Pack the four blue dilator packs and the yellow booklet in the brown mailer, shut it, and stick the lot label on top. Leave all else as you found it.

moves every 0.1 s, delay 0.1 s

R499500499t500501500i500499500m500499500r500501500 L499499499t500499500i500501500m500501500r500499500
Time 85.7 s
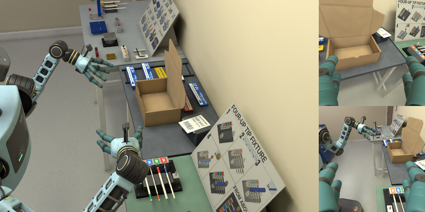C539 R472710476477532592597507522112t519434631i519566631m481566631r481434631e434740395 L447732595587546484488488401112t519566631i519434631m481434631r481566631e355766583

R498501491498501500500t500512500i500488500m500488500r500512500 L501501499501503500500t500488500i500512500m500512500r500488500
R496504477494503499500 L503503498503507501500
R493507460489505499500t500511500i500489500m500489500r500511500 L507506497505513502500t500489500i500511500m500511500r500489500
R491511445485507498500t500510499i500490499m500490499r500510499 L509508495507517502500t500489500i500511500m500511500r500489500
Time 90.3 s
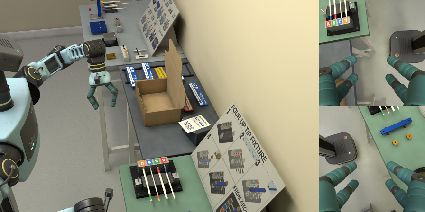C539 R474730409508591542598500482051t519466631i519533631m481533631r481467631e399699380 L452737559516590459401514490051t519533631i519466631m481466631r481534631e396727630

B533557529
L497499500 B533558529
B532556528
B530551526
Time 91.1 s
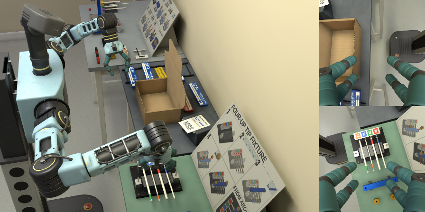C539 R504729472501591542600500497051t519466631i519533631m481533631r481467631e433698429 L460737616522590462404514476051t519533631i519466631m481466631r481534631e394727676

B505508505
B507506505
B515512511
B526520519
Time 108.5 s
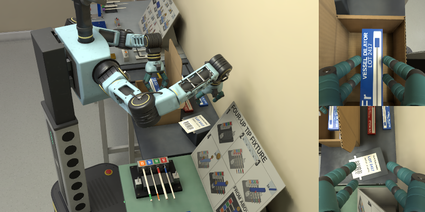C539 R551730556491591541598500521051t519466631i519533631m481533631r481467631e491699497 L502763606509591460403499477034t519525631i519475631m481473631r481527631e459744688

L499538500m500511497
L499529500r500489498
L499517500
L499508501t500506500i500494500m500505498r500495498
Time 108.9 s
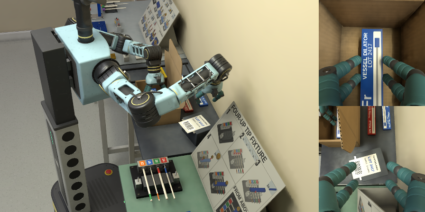C539 R550730556491591541598500521051t519466631i519533631m481533631r481467631e491699497 L502776605509591459403500477034t519525631i519475631m481473631r481527631e456749688

Lt500510500i500490500m500500499r500500499
Lm500498499r500502499
Lm500497499r500503499
Lm500496500r500503499
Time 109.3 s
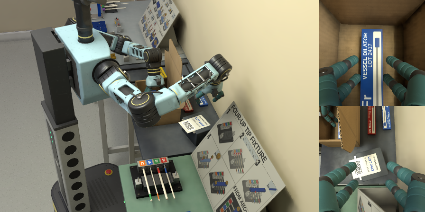C539 R550730556491591541598500521051t519466631i519533631m481533631r481467631e491699497 L502777605509591459403500477051t519534631i519467631m481472630r481529631e455749689

Lm500495500r500505500
Lm500495501r500505501
hold
hold
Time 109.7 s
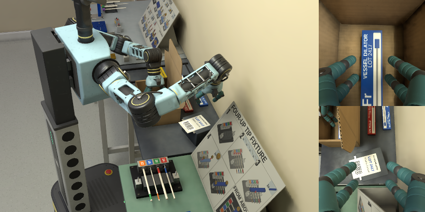C539 R550730556491591541598500521051t519466631i519533631m481533631r481467631e491699497 L502777605509591459403500477054t519535631i519465631m481466631r481534631e455749689

hold
Lm500499500r500501500
L498497500t500499500i500501500m500501500r500499500
L498487502t500496499i500507499m500507499r500493499
L497474506t500499500i500501500m500501500r500499500
L495461516
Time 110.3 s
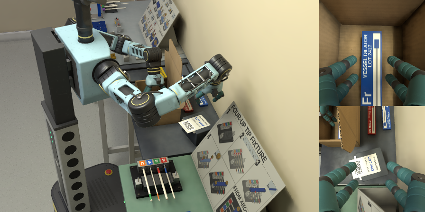C539 R550730556491591541598500521051t519466631i519533631m481533631r481467631e491699497 L502773606509591459403500477048t519533631i519469631m481469631r481531631e456748689

L491455527
L487458540
L484465549
L482474557e476490538
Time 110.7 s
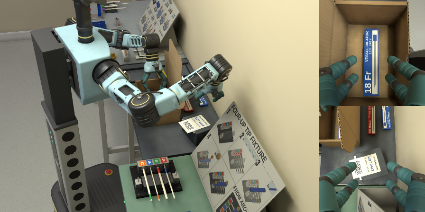C539 R550730556491591542598500521051t519466631i519533631m481533631r481467631e491699497 L499760617510591459403500477051t519534631i519467631m481467631r481533631e454743696

L481481561500500500500
L482488563
L483492564
L487495565501499501500
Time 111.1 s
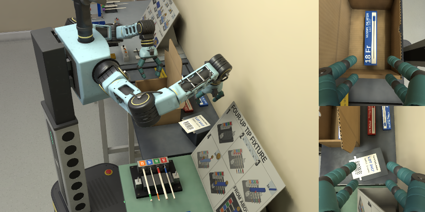C539 R550730556491591542598500521051t519466631i519533631m481533631r481467631e491699497 L494755635511590458403501477051t519534631i519467631m481467631r481533631e446742707

L492497565
L503500565
L514503562
L529508553500500500500
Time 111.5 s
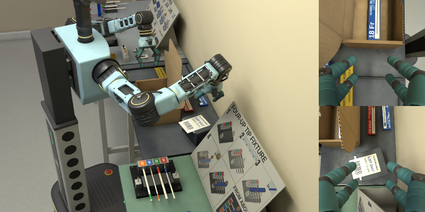C539 R550730556491591542598500521051t519466631i519533631m481533631r481467631e491699497 L494754659511591459403500476051t519534631i519467631m481467631r481533631e431740718

L542511543
L552514534
L556514529501499500500
L556513527
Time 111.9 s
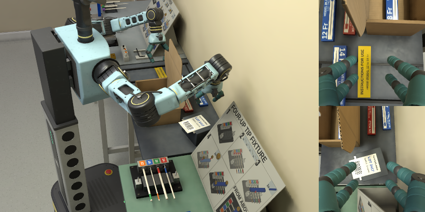C539 R550730556491591541598500521051t519466631i519533631m481533631r481467631e491699497 L507757670510590458403499476051t519534631i519467631m481467631r481533631e434739717

L553512526
L545510523
L534507518
L520504512
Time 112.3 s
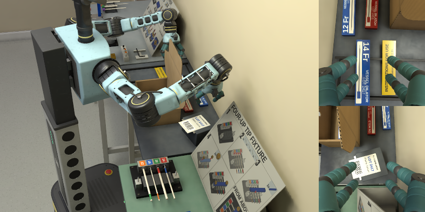C539 R551730556491591541598500521051t519466631i519533631m481533631r481467631e491698497 L526761679509590458403499476051t519534631i519467631m481467631r481533631e447734709

L509502506
hold
hold
hold
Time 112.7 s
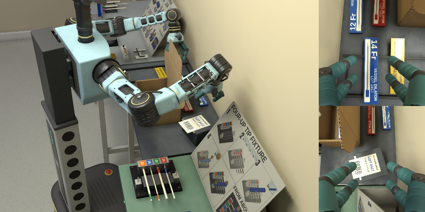C539 R550730556491591541598500521051t519466631i519533631m481533631r481467631e491698497 L528762680510591459403500475051t519534631i519467631m481467631r481533631e449734708

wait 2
L501512499
L502525497
L502536496
L500539497
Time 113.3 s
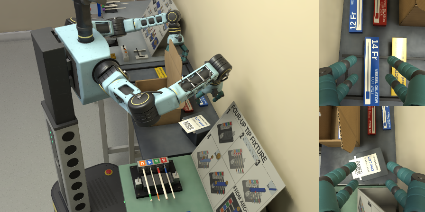C539 R550730556491591541598500521051t519466631i519533631m481533631r481467631e491699497 L529767680510591459403500475051t519534631i519467631m481467631r481533631e449736707

L499535498
L498528500
L499517500
hold
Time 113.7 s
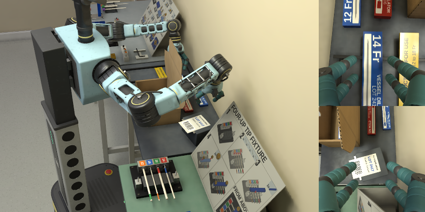C539 R551730556491591541598500521051t519466631i519533631m481533631r481467631e491699497 L529777679510591459403500475051t519534631i519467631m481467631r481533631e448740706

L499502500
Lt500495500i500505500m500505500r500495500
hold
Lt500495500i500505500m500505500r500495500
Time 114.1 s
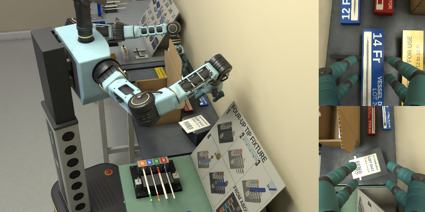C539 R551730556491591541598500521051t519466631i519533631m481533631r481467631e491699497 L529779679511591459403500475048t519532631i519468631m481468631r481532631e448740706

Lt500495500i500505500m500505500r500495500
Lt500493499i500511498m500511498r500489498
Lt500484495i500524492m500524492r500475492
L498498500t500481493i500530488m500531488r500468487
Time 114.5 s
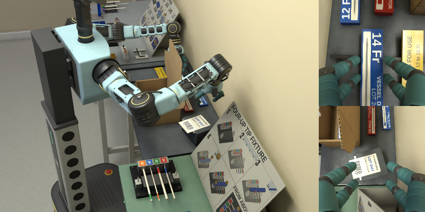C539 R551730556491591541598500521051t519466631i519533631m481533631r481467631e491699497 L529779679511591459403500475032t519525631i519476631m481473631r481527631e448740706

L498489500t500504501i500494501m500501500r500499500
L498478501i500484505
L499468501i500480507e505485504
L499462501r500498500
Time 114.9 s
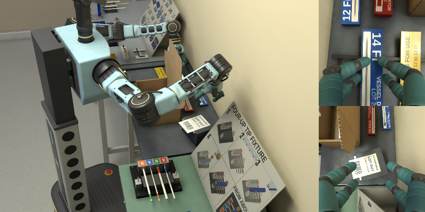C539 R551730556491591541598500521051t519466631i519533631m481533631r481467631e491699497 L529775679511591459403500475026t519523630i519481629m481472631r481528631e448738707

L499465500m500503500r500497500
L499471500
L499481500m500504500r500496499
Lr500495499
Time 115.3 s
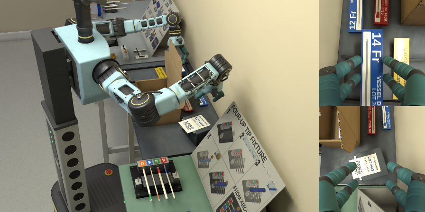C539 R551730556491591541598500521051t519466631i519533631m481533631r481467631e491699497 L529765679511591459403500475035t519526631i519475631m481472631r481528632e450734708

Lm500505500
L498499500m500505499r500495499
hold
Lm500506499r500494499
